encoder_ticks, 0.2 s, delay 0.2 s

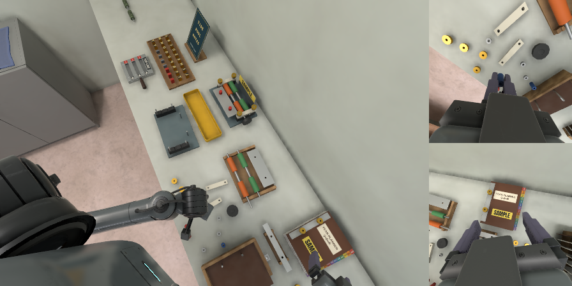R joints -34 -6 24 135 -44 -61 25, 330 -300 202, 57 0 -82, 0 -100 0, 94. L joints -27 17 -31 125 -7 -93 54, 204 111 115, 0 -1 -100, 20 -98 1, 15. Torso joints 595. Base. Head 42 69. Camera 202 37 902, 27 24 -93, 66 -75 0
1666,1975,2316,3589,1553,1353,2330,94,1741,2241,1691,3472,1963,985,2662,15,595,0,0,2048,2521,2830

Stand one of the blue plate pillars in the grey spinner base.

1666,1975,2315,3590,1555,1352,2329,94,1734,2080,1974,3452,1964,957,2347,0,595,0,0,2048,2520,2830
